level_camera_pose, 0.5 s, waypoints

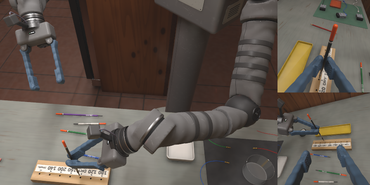R -260 479 465, 25 59 -77, -97 21 -16, 60. L -174 585 281, -83 56 0, -1 0 100, 4. Camera 728, 0 75 66, 100 0 0
R435620366525559423403521484060 L456646320417556500499500600004

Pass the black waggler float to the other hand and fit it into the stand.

L456651320417556500500499600000
